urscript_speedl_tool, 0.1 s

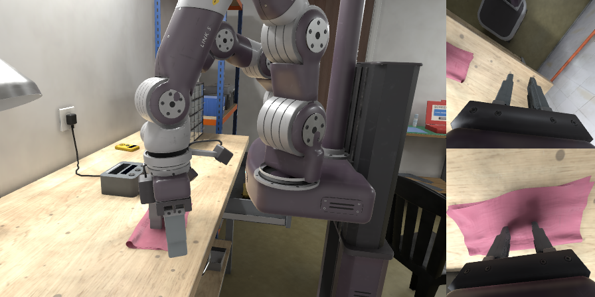R -152 396 718, 0 100 0, -5 0 -100, 46. L -64 278 434, 8 100 2, 23 0 -97, 32. Base. Camera 562, 1 27 96, 100 -4 0

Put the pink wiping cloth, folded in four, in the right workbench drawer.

speedl(in_tool([0.004, -0.003, 0.031, 0.00, 0.00, 0.00]), a=5) # right
rq_move(130) # right
speedl(in_tool([0.004, 0.000, -0.001, 0.00, 0.00, 0.00]), a=5) # left
rq_move(169) # left
set_base([0.000, 0.000, 0.00])
